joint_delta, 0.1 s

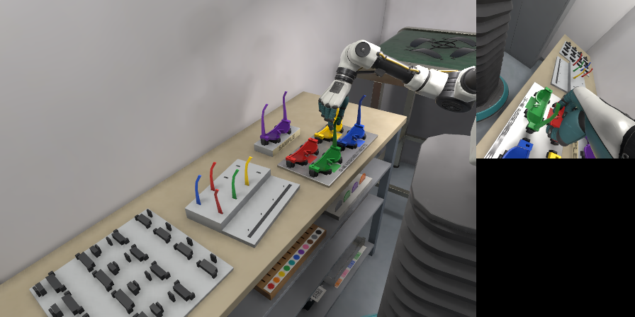R joints 12 44 108 81 -94 -53, 410 -313 134, 0 1 -100, 26 97 1, 15, tips 15 26 124, 15 68 126, 6 44 71, -10 41 62, -22 40 56. Torso joints 433. Base. Camera 154 675 697, 45 -69 -56, -86 -50 -9

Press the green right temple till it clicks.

R500509511509501512499t500501500i500500500m500500502r500500502l501499503 B500500500
